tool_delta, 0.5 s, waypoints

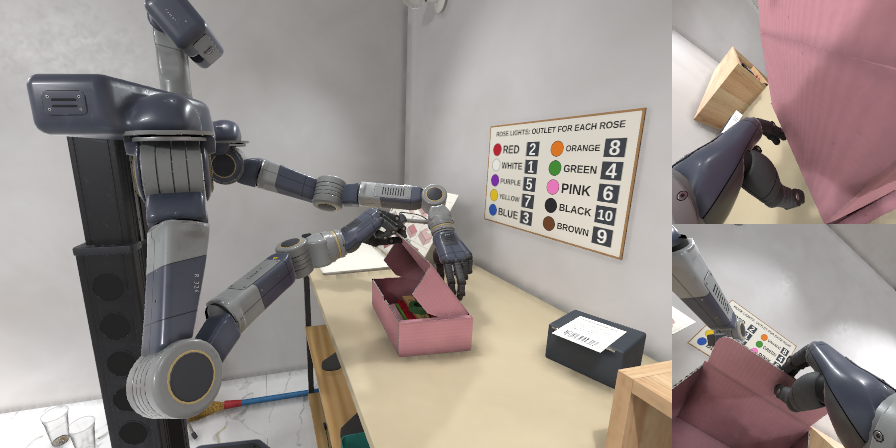R 135 186 728, 88 40 25, 39 -91 11, 0, tips 16 41 124, 24 54 125, 9 52 125, -10 41 58, -21 41 52. L 272 337 791, 9 100 -2, -6 3 100, 78, tips 15 0 124, 23 -93 126, 7 -94 125, -10 -40 66, -22 -39 60. Base. Camera 414, 0 21 98, 100 2 0

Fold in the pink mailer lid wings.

R500478512468506498500t501520491i497489495m496485492r499501499l500501499 L500500500500500500501t500500500i501500500m500500500r500500499l500500500 B500500500
